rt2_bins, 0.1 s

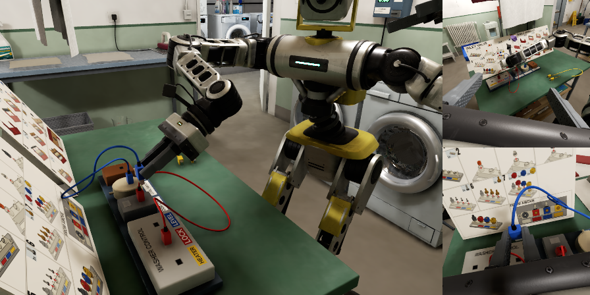R 628 -25 165, 81 -23 -54, -27 -96 0, 19. L 210 257 425, 68 -67 -31, -74 -61 -30, 110. Base. Camera 918 472 461, -64 -64 -41, -70 71 -1

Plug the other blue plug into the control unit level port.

0 126 131 114 128 128 128 255 128 128 128 128 128 128 0 128 128 128
